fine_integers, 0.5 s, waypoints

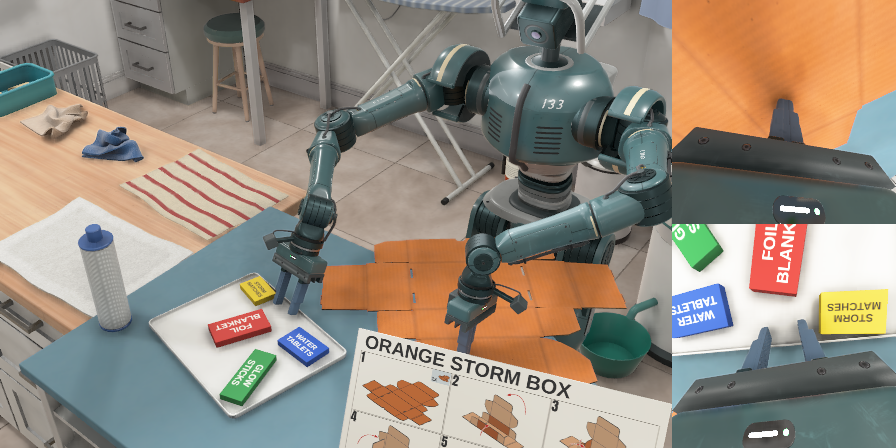R 665 -226 20, 47 -6 -88, -13 -99 -1, 38. L 557 139 16, 20 -1 -98, 98 0 20, 0. Base. Camera 1574 720 1086, -63 -55 -55, -64 77 -4
66486,-22624,1998,30157,-2028,7517,3801,55654,13883,1588,21167,21052,2006,0,0,0,0

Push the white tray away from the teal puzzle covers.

64376,-31423,1009,30687,-2266,5262,3815,55736,13989,934,21249,21127,2078,0,3,13,-1
